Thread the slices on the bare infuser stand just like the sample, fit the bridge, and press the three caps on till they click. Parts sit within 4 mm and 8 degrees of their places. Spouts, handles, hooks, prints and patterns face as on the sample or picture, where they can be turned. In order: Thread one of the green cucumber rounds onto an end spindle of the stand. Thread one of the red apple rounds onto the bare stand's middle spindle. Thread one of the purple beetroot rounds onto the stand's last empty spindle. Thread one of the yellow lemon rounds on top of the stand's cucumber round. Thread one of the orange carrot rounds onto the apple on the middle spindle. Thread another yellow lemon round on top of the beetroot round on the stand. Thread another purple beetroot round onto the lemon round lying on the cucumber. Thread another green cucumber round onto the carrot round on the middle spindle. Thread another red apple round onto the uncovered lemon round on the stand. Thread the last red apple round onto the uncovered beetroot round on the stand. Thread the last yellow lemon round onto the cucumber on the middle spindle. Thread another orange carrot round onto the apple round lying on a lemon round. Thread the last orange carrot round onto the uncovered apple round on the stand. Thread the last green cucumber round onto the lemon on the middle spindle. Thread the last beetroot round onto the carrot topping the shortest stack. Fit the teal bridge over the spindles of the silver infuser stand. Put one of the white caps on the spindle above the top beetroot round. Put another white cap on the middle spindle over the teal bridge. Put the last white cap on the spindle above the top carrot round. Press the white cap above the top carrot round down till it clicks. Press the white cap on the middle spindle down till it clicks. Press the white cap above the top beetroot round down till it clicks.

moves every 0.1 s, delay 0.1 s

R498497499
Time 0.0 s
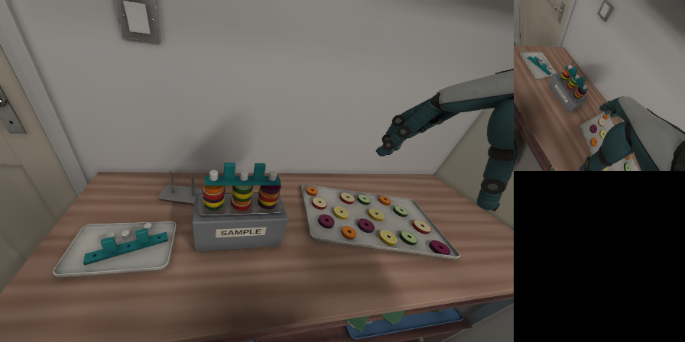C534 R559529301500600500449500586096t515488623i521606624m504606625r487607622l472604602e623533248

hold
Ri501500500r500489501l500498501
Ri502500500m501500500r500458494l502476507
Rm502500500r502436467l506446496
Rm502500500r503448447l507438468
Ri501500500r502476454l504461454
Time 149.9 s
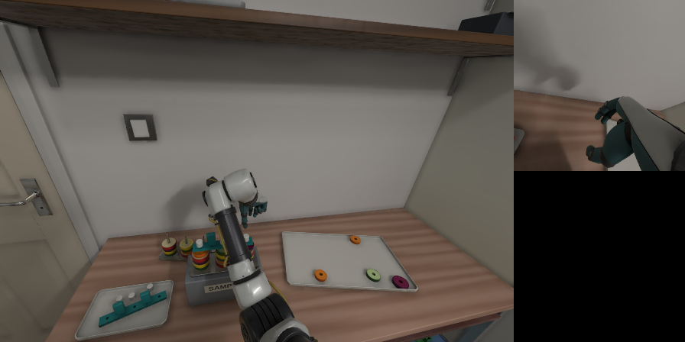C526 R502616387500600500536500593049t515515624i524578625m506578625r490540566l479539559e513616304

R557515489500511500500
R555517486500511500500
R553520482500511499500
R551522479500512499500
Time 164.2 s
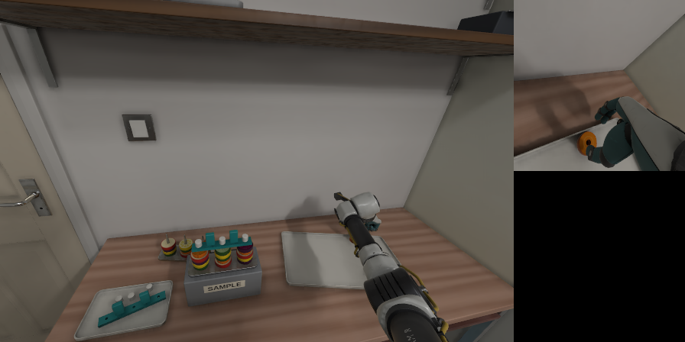C526 R611645407500600500574500567048t515515624i524578625m507578625r490540566l478539560e575601310

hold
hold
hold
R504499502504500496500
R508501506507500493500
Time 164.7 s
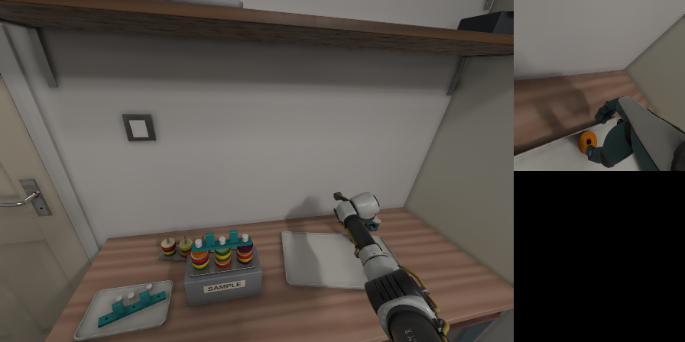C526 R611645407500600500574500568048t515515624i524578625m507578625r490540566l478539560e575601310

R507504504507500492500
R503505500506500493500
R500503497
R499502495502500498500
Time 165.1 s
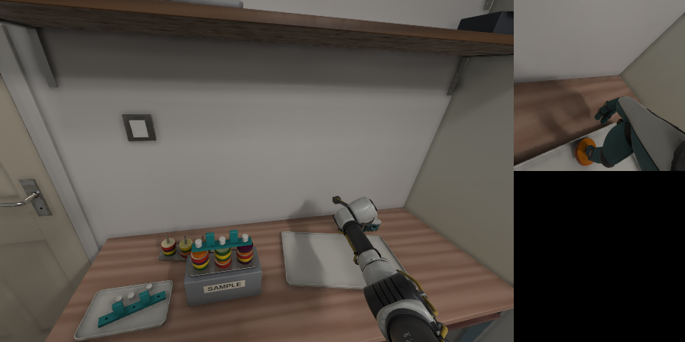C526 R613647409508599507573490567048t515515624i524578625m507578625r490540566l478539560e575603308

R499502491
R498502487
R497502482
R496501481t498497501
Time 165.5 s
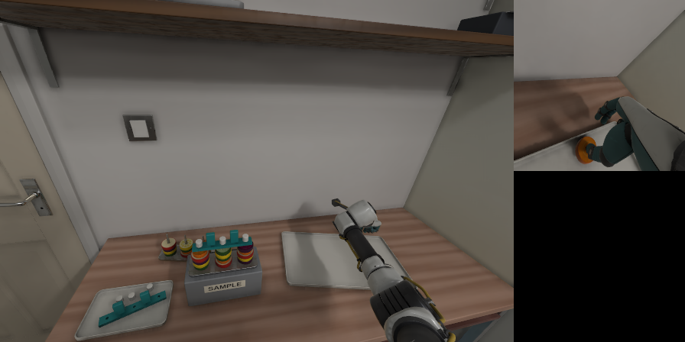C526 R613647407510599510573486567045t516518624i524578625m507578625r490540566l478539560e579605305

R497498485t498495501
R497494491t498494501
R494492493497500503500t498494500
R490491491495500506500t500498500
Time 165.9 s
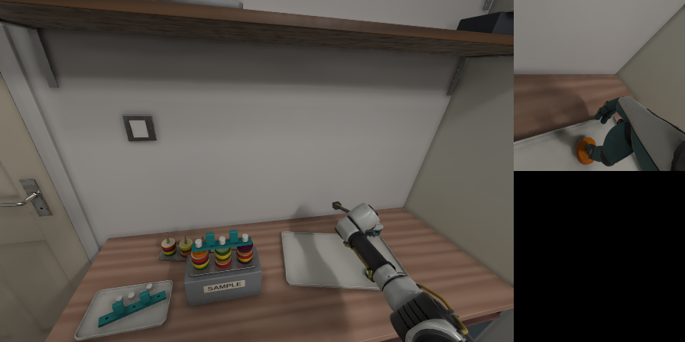C526 R612646403510599509573486567047t515516625i524578625m507578625r490540566l478539560e585605300

R487493488493500507500t500501500
R487496487493500507500t501502500
R491499490495500505500
hold
